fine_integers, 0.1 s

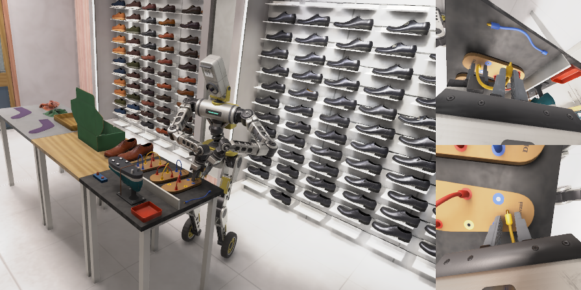R 411 64 41, -2 -21 -98, -100 8 0, 25. L 472 164 132, 21 -40 -89, 98 6 20, 12. Base. Camera 1949 913 944, -85 -39 -36, -45 89 10
41088,6366,4131,20162,-21932,2177,2522,47190,16420,13172,18866,19148,-1977,1153,0,0,0

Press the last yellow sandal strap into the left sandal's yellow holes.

41125,6349,4149,20143,-21944,2222,2522,47194,16413,13175,18865,19148,-1983,0,3,-1,0
